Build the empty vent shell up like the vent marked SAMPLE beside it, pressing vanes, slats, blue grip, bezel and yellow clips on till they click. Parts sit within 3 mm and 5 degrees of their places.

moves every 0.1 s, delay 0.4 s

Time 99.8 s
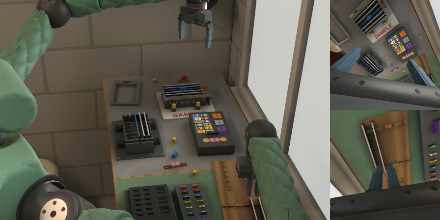C532 R570761540500600500400500494013e562708414 L529700679500600500576500434110e404664663

R498498500
hold
R499499501
R499505501
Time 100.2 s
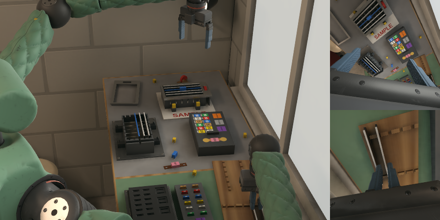C532 R573771538500600500400500494013e561712412 L530701680500600500576500434110e404664663

R499512502e504496509
R498513501
R498510501
R499507500
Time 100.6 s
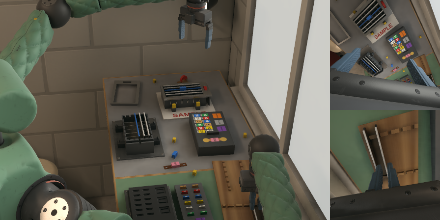C532 R572771538500600500400500494013e561712412 L530700680500600500576500434110e404664663

R499502500500501500487
hold
hold
hold
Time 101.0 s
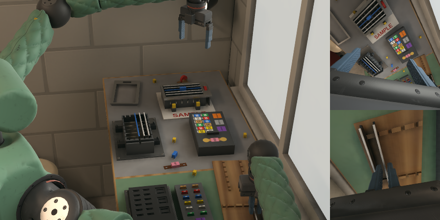C532 R572776538500600500400500494013e562711413 L530700680500600500576500434110e404663663

R499496500
R499486500
R499474500
R498460501
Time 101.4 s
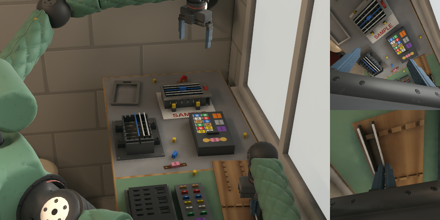C532 R572777539500600500400500495003e562712413 L530700680500600500576500434110e404663663

R494453504
R484459516500499499500e507478520
R472470529e511471531
R462482540500498500500e514469544
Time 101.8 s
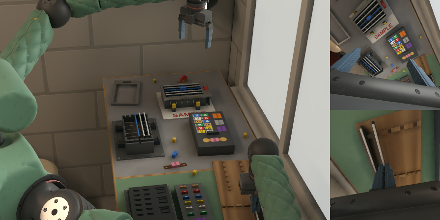C532 R572772539500600500400500495003e562711413 L530700680500600500576500434110e404663663

R457494544e515473551
R455498547500499500500e515474557
R455499547500499500500e513474560
R453499548500498500500e511476563
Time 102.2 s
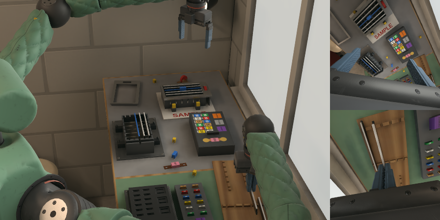C532 R566756545501600500400501494003e564703419 L529700680500600500576500434110e404663663

R454499547e507477564
R455498547501499501500e504480564
R454498548501498501500e501480567
R455498547e498483569
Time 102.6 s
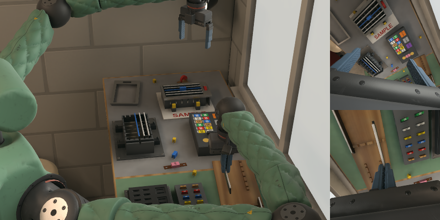C532 R551755562501600500400501493003e569691441 L530700680500600500576500434110e404663663

R455498547501499500500e495486568
R454498548501498500500e491487570
R455499547
R454499548500499500500
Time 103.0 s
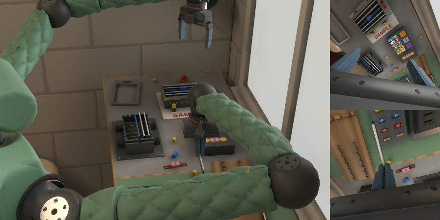C532 R529755585500600500401500490003e570681467 L530700680500600500576500434110e404663663

R455498547500499500500e483495567
R455498547501498500500e479496565
R455498547501498500500e477499563
R454499548e474502564
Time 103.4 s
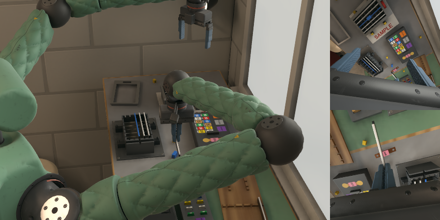C532 R510755605500600500401500488003e566674495 L529700680500600500576500434110e404663663

R456499546501499500500e473503560
R460503542e474507555
R467507534500499500500e478511546
R479514521500499500500e486514532
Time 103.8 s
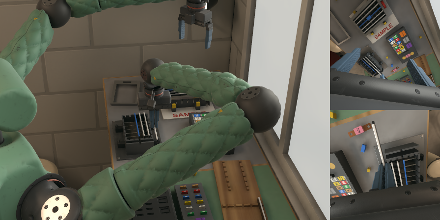C532 R491755625500600500401500485003e557670522 L529700680500600500576500434110e405663663

R490516510
R498511502
R500503499
hold
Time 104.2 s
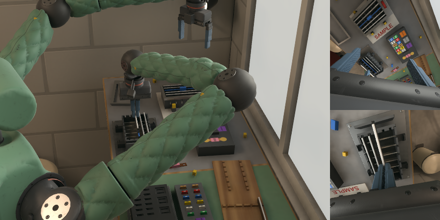C532 R475757643500600499401500484003e546670544 L529700680500600500576500434110e404663663

hold
hold
hold
R501499498
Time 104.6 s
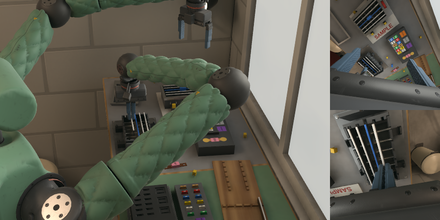C532 R472762646500600500401500484003e544673548 L529700680500600500576500434110e404663663

R501499497
hold
hold
R500498499
hold
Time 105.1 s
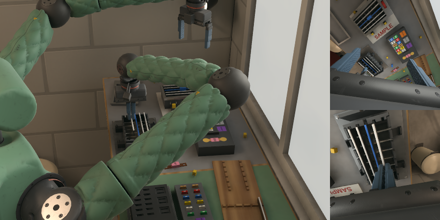C532 R472762646500600500401500484003e544673548 L529700680500600500576500434110e404663663

R500501499
R499506498
R499509498
R500509498
R500509498
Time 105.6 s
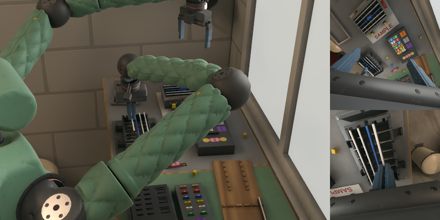C532 R472762646500600500401500484003e544673548 L529700680500600500576500434110e404663663

R500509498
R500510498501500500500
R500509498
R500511499
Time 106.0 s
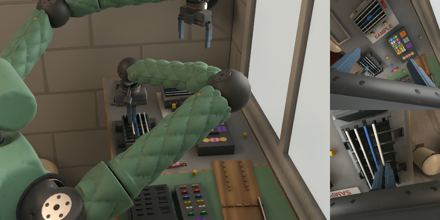C532 R472765645500600500401500484003e545674548 L529700680500600500576500434110e404663663

hold
R500509499
R500504499
R500500499
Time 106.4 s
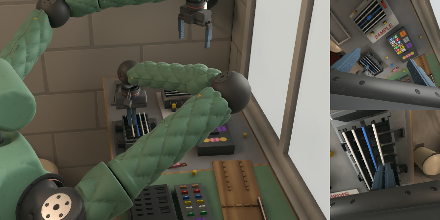C532 R472768645500600500401500484003e545676549 L529700680500600500576500434110e404663663

R500498499
R500497499
hold
hold
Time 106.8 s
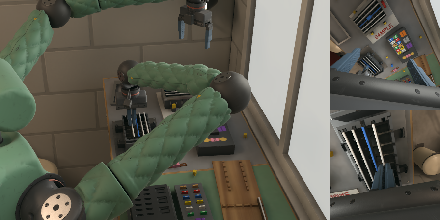C532 R472768645500600500401500484003e545676549 L529701680500600500576500434110e405663663

hold
hold
R500498499
hold
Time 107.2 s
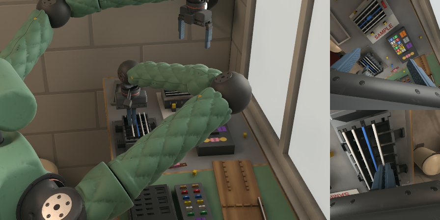C532 R472768645500600500401500484003e545676548 L529700680500600500576500434110e405663663

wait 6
R500499499500500500510
R500499499500500500507
hold
hold
R500497498
R502487496
R506477492
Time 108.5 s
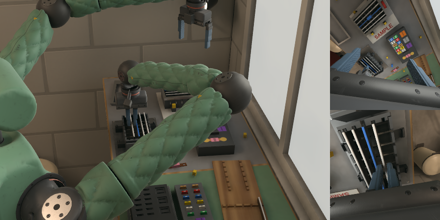C532 R472768645500600500401500484013e545676548 L529700680500600500576500434110e404663663

R519475480
R533480467500501500503
R542489458e527501452
R544496455500501500500e527504449
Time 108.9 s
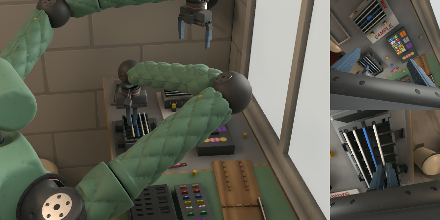C532 R473766644500600500401500484009e546675548 L529701680500600500576500434110e404663663

R544499454500502500500e526508447
R544499455e524511446
R544499455e522512444
R544499454499501499500e519514445
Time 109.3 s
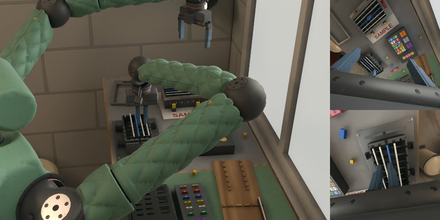C532 R485759633500600500401500485013e554672531 L529700680500600500575500434110e404663663

R544499454499502499500e516514444
R544499454e514516442
R544498455500501500500e511518442
R543499455499501500500e507517444
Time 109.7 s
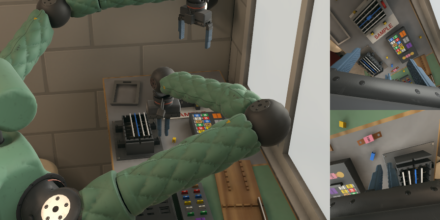C532 R504759614499600501401499487013e564674506 L529700680500600500576500434110e404663663

R545498455
R544498455500502499500
R543499455e500523444
R543499454e496520448
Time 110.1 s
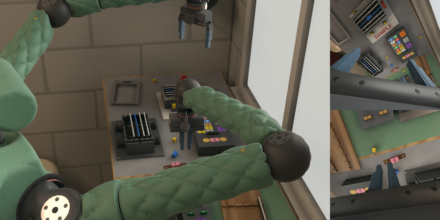C532 R523759594500600501401500488013e570680479 L530700679500600500576500434110e404663663

R543498456499501500500
R543498456499502500500
R544498455
R543498456500501499500e489521459
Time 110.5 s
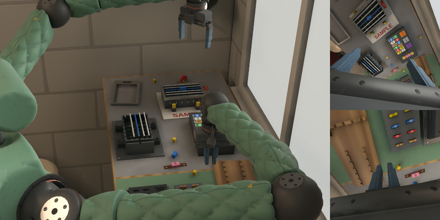C532 R542759575500600501400500491013e571689452 L530700680500600500576500434110e404663663

R541500458
R537502461499501499500
R527512472
R516522484499501500500
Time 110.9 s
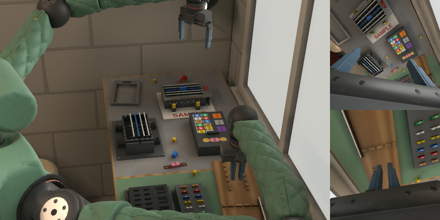C532 R562759556499600501400499492013e567699429 L530700680500600500576500434110e404663663

R506525494
R501522498
R498511500
hold
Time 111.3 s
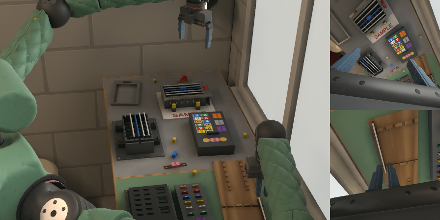C532 R577762540500600500400500494013e562708414 L529700680500600500576500434110e404664663

hold
hold
hold
hold
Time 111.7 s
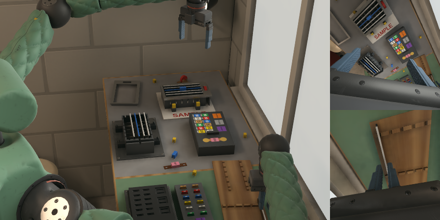C532 R579771538499600500400499494013e562711413 L530701680500600500576500434110e404664663

R498498501
hold
R498498501
R498498500
hold
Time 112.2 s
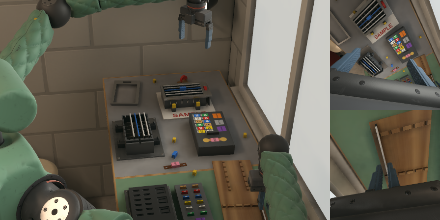C532 R579771538500600500400500494013e562711413 L530700680500600500576500434110e404664663

hold
R499505500e502495504
R499512500
R498513500
R498511500
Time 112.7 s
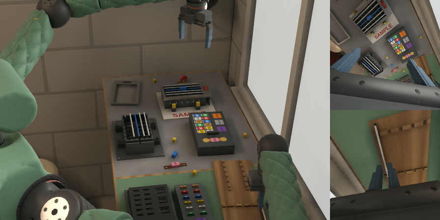C532 R579771539500600500400500494013e562711413 L530700680500600500576500434110e404664663

R499506500
R499502500501500499487
hold
R499498499500500500500
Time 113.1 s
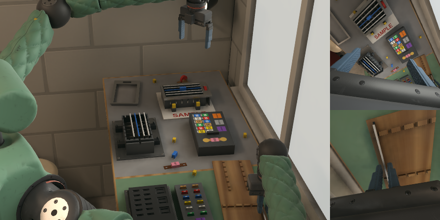C532 R579775539500600500400500494013e562711414 L530700680500600500576500434110e404664663

hold
R499496500
R498487500
R498475500
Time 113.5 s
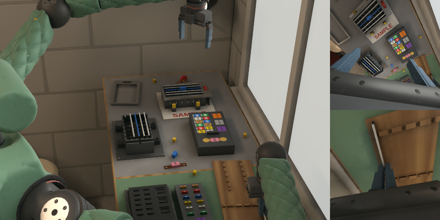C532 R579777539500600501400500494003e562711413 L530700680500600500576500434110e404664663

R498462500
R495455503
R485458513e506481517
R474468524e509474526
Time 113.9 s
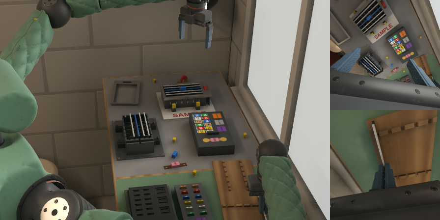C532 R579774539500600500400500494003e562711413 L530700680500600500576500434110e404664663

R463481535500499500500
R457493541500498500500
R454498543e514476549
R452498544500499500500e513475553
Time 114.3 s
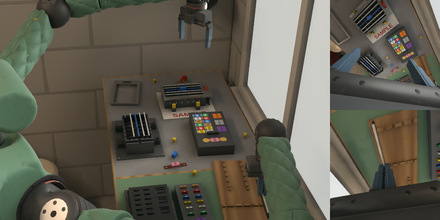C532 R575758542500600500400500494003e562707415 L529700680500600500576500434110e404664663

R452498544501499500500e510475556
R452499544e508476558
R453498543500498500500e507480560
R454498543e504480563
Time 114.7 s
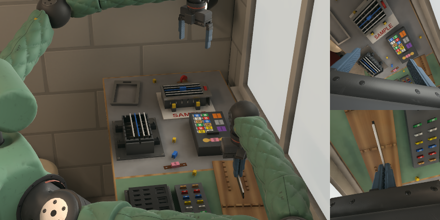C532 R557755559500600500400500493003e567696431 L530700680500600500576500434110e404664663

R454498544501499501500e501482564
R454498543501499501500e498484563
R454498542e495487564
R454498543500498500500e492488567
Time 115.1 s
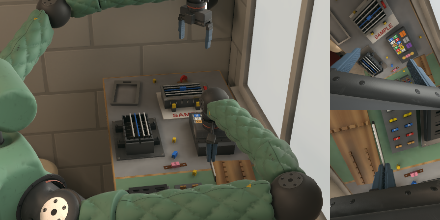C532 R538755578501600500400501490003e570686454 L529700680500600500576500434110e404663663

R453498544e490490567
R453499543501499500500e487492565
R453498543501499500500e484494564
R454498544e481496564
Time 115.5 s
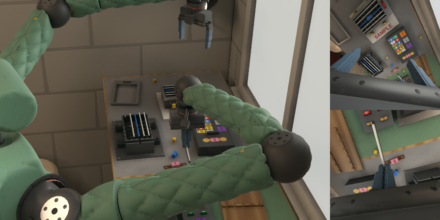C532 R518755596500600500401500489003e569677479 L530700680500600500576500434110e404663663

R453498544501498500500e478498564
R453499544e476500562
R453498544500499500500e473501562
R455499542500499500500e473504557
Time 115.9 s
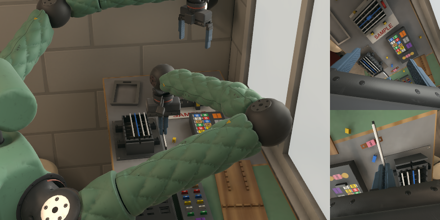C532 R502755612500600500401500487003e563671506 L530700680500600500576500434110e404663663

R459503537e474506551
R467509530501499500500
R479513519
R490516508
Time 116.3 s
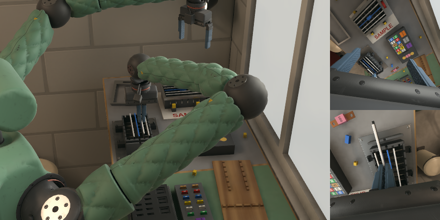C532 R480754633500600500401500485003e552669531 L529700680500600500576500434110e405663663

R498511501
hold
hold
hold
